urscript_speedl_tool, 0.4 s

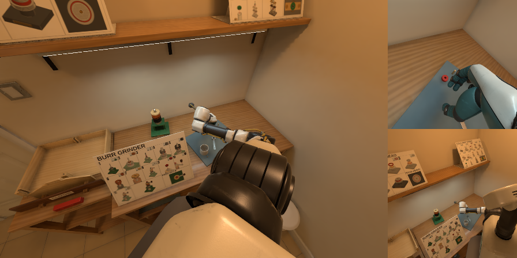R 86 652 613, -11 99 11, 73 1 68, 36, tips 15 22 124, 23 72 125, 6 72 125, -10 40 66, -22 39 60. Base. Head -55 49. Camera 772, 0 75 66, 100 0 0

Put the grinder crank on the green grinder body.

speedl(in_tool([-0.079, 0.021, 0.018, -0.09, -0.16, 0.68]), a=5)
rq_move(159)
set_thumb([0.000, 0.000, 0.000])
set_index([0.000, 0.000, 0.000])
set_middle([0.000, 0.000, 0.000])
set_ring([0.000, 0.000, 0.000])
set_little([0.000, 0.000, 0.000])
set_base([0.000, 0.000, 0.000])
set_head([0.00, 0.00])
